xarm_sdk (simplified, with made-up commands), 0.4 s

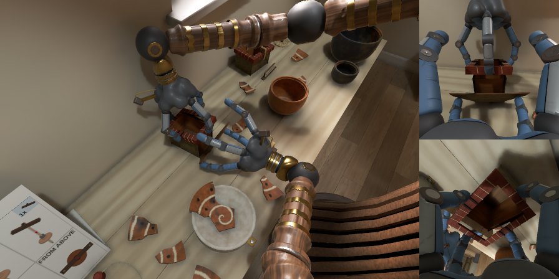R 757 -91 115, -26 7 -96, -27 -96 0, 110, tips 0 -63 178, 78 4 178, 0 67 179, -79 4 179. L 652 -65 130, 97 -26 0, -18 -69 70, 195, tips 0 107 179, 108 0 179, 0 -113 178, -108 0 179. Base. Camera 546 334 720, 17 -53 -83, -96 -29 -2
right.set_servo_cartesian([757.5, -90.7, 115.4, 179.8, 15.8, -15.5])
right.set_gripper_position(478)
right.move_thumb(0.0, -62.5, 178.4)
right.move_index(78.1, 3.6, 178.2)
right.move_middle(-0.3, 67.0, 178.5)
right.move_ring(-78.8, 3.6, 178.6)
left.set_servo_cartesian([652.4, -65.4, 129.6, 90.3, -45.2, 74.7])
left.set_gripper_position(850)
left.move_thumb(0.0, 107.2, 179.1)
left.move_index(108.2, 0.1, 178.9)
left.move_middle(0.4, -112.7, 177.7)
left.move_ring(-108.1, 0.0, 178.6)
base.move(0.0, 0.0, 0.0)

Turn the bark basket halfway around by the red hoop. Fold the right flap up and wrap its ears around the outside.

right.set_servo_cartesian([757.3, -90.5, 114.8, 179.9, 16.0, -15.5])
right.set_gripper_position(412)
right.move_thumb(0.0, -46.9, 175.6)
right.move_index(35.0, 12.5, 170.0)
right.move_middle(-0.7, 20.0, 164.4)
right.move_ring(-31.8, 12.7, 168.6)
left.set_servo_cartesian([652.5, -65.3, 134.1, 90.5, -45.1, 74.5])
left.move_thumb(0.0, 109.1, 179.1)
left.move_index(109.6, 0.1, 179.1)
left.move_middle(0.4, -110.4, 178.8)
left.move_ring(-109.5, 0.1, 178.8)
base.move(-0.1, 0.0, 0.0)
